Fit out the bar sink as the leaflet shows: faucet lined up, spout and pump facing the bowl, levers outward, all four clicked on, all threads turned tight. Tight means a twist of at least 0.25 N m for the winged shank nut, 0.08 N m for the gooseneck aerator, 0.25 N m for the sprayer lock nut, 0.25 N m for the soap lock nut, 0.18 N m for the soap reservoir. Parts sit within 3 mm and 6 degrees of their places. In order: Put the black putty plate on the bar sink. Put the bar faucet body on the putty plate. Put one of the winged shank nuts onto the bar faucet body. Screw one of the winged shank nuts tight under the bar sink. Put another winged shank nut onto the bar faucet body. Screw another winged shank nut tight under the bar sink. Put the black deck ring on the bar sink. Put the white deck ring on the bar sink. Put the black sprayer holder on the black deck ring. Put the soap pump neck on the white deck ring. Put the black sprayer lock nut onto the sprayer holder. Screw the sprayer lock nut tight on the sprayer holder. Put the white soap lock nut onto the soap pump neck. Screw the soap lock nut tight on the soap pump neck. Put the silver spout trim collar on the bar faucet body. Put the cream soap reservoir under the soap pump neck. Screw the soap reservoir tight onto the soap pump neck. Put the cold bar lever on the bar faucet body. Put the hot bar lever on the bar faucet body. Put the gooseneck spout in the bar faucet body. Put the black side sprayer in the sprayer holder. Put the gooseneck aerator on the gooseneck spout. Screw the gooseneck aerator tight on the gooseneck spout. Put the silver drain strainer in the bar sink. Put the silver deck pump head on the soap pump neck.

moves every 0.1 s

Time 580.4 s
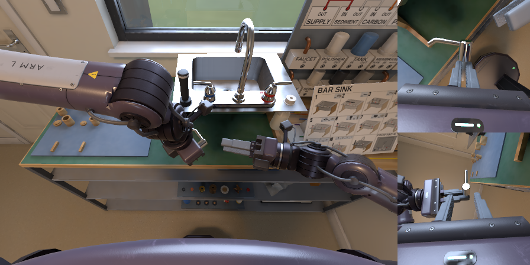C553 R518603315406516531524594524039e630574233 L498612314520594527560510421007e412533299 E500553

L509494496501485499500e523481504
L507495497501488499500e519488503
L505496498501491499500e514491502
Le507494500
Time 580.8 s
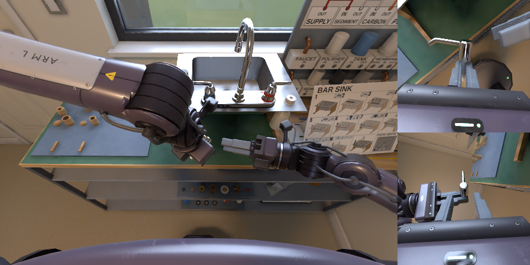C553 R518603315406516531524594524039e630574233 L501610313516594532573511432007e420526300 E500553

L499499498500499500500
hold
hold
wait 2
L498500499
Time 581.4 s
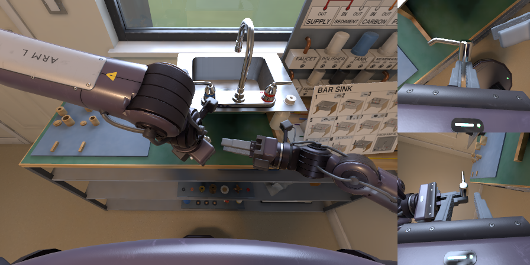C553 R518603315406516531524594525039e630574233 L501610313516594531573511432007e421525300 E500553

hold
hold
hold
R497500500
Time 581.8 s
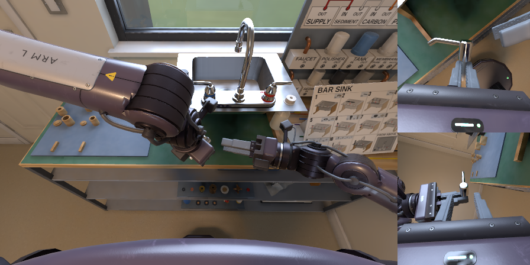C553 R518603315406516531524594524039e630574233 L501610313516594531573511432007e420525300 E500553

R492501501
R487501502
R484502503499500500500
R482503504
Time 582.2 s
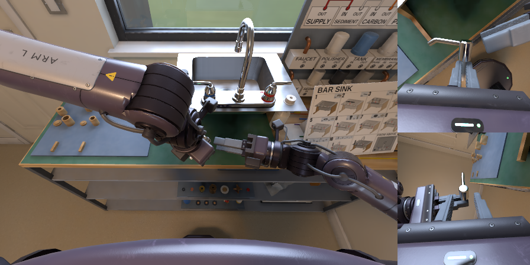C553 R513604316406516531524594524039e627583235 L501610313516594531573511432007e420525300 E500553

R482503504
R483502504
R485501503
R488501502
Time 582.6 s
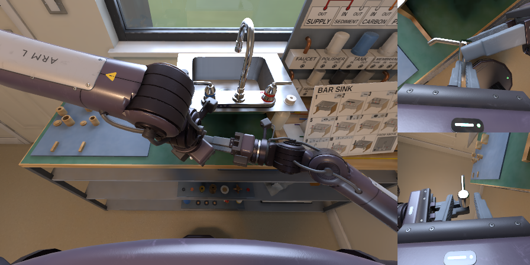C553 R506605318406516531524594524039e622592239 L501610313516594531573511432007e421525300 E500553

R492501501
R495500500
hold
hold
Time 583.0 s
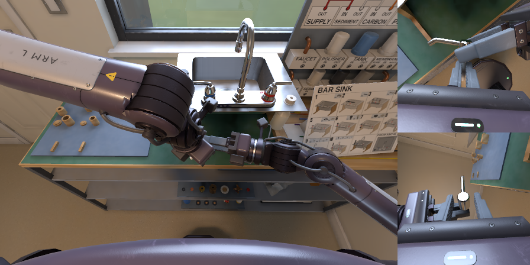C553 R504606319406516531524594524039e620594241 L501610313516594531573511432007e421525300 E500553

R500499498500499500461
hold
hold
hold
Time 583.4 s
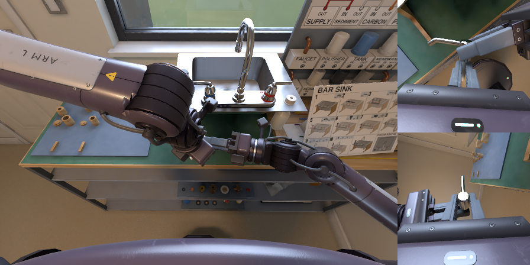C553 R504606319406516530523594524022e620594241 L501610313516594531573511432007e421525300 E500553

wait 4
L499500498500500500519
hold
hold
L499499499
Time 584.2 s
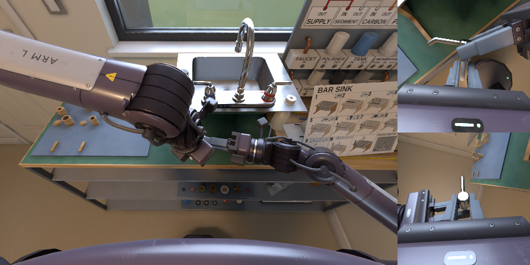C553 R504606319406516530524594524021e620594241 L501610313516594531573511432022e421525300 E500553

hold
hold
L498496498
L497489495e497492495
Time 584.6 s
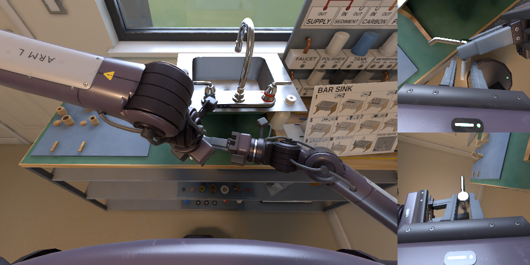C553 R504606319406516530524594524021e620594241 L501609312516594531573510432026e420525300 E500553

L496481492e496480489
L495474490e494477486
L495473490e493480485
R499500499 L495478492e494480485
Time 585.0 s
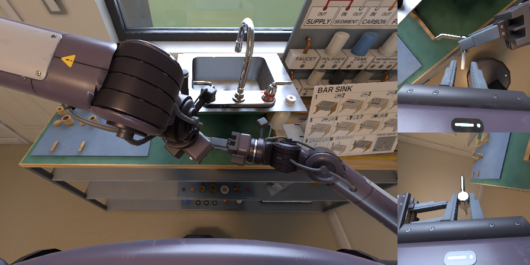C553 R504606319406516530523594524021e620594241 L499598309516594532573511432026e418516294 E500553

L497486495e497485488
L498495497e499494495
hold
hold
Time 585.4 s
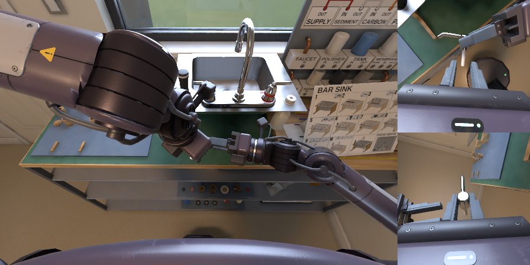C553 R504606319406516530524594524021e620594241 L499596308516594531573511432026e417511291 E500553

hold
R504493502501502497500 L489499498500500500534
R510485505502504494500 L478499498
R515477509504505491500 L467499499
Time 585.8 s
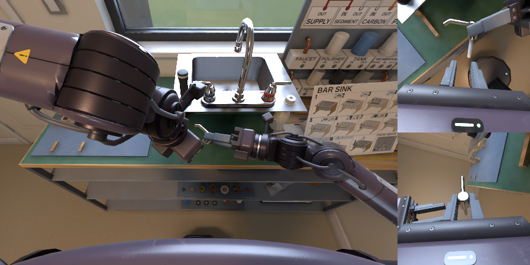C553 R507602321408521534530592525021e622591241 L492596308515594531573511432027e412513289 E500553

R520471513505506489500 L460500499
R524466515505507488500 L464500499e464511478
R527463516506508487500 L474500499
R529462517506508486500 L487499499
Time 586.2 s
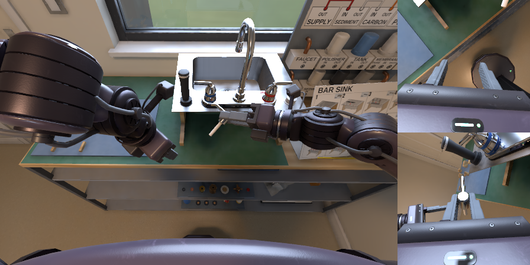C553 R519586328418535546550582528021e629577244 L479596308516594531573510432060e397518280 E500553

R530462517506508486500 L496499499
R530463518506508486500
R530464518506509486500
R533470519506509486500
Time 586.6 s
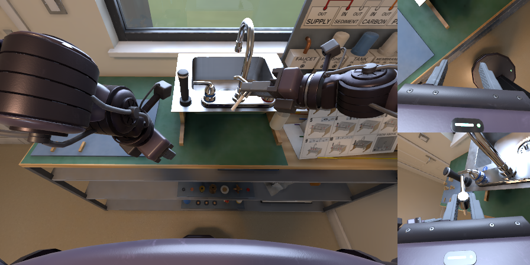C553 R533570337434546560570566526021e630568249 L479596308515594531573511432060e396518279 E500553

R536478520506508486500
R540487522506508486500
R543494524506508486500
R545498526506509485500
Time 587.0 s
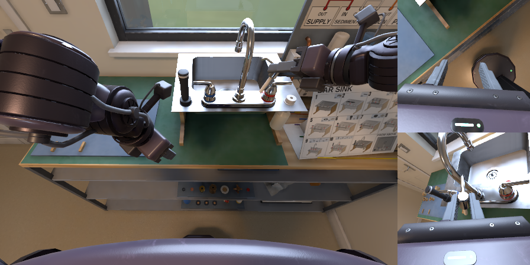C553 R549566346450551570584550523021e630564252 L479596308515594531573511432060e396518279 E500553

R546500526506509485500
R546500526506508486500
R546500525506509486500
R542504522506509486500
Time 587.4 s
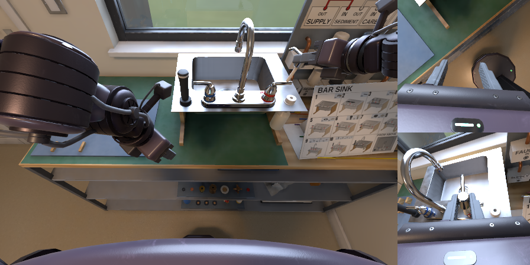C553 R569566359472553580595528515021e630562252 L479596308515594531573511432060e396518279 E500553

R535511519506509485500
R525521513506508486500
R516528508506507488500
R508531503505506490500
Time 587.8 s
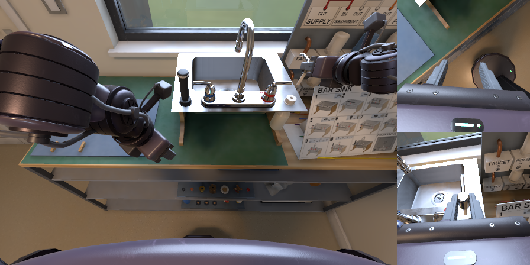C553 R583576366495549587600505503021e631562249 L479596308515594531573511432060e396518279 E500553

R502529499503504493500
R500522498502502496500
R499514498
hold
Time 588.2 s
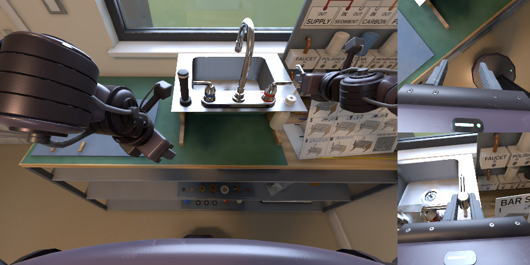C553 R583585366500547588600500501021e632561246 L479596308515594531573511432060e396518279 E500553

hold
R498499499
hold
R499500499
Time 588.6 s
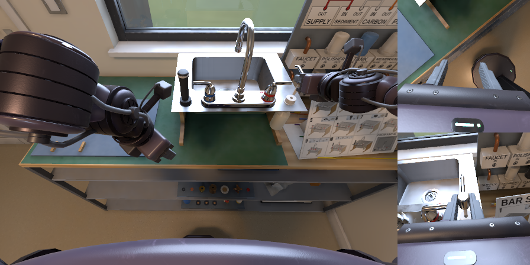C553 R583585366499547588600500501021e632561246 L479596308515594531573511432060e396518279 E500553

R499502499
R499504499
R499506499
R499507499
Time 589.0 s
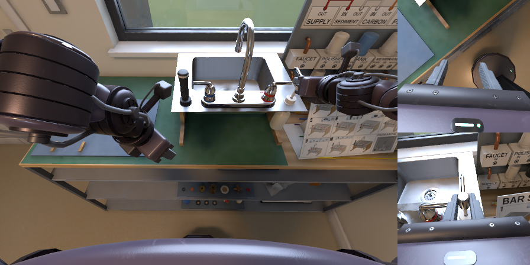C553 R583588366499547588600500501021e632561246 L479596308515594531573511432060e396518279 E500553

R499506499
R499505498
R499504498
R498503499
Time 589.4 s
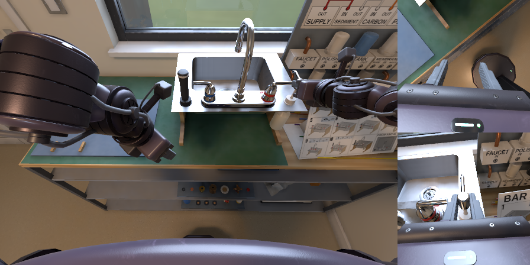C553 R583590366499547588600500501021e632561245 L479596308515594531573511432060e396518279 E500553

hold
hold
hold
R499501498
R499504499
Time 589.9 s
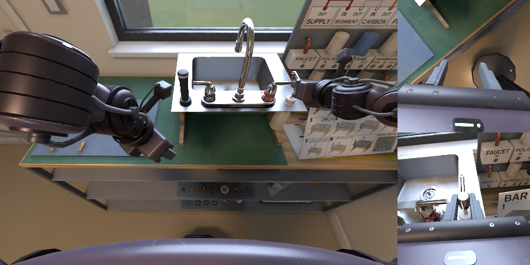C553 R583591366499547588600500501021e632561245 L479596308515594531573511432060e396518279 E500553

R499509499
R499512499
R499513499
R498517499500500500500
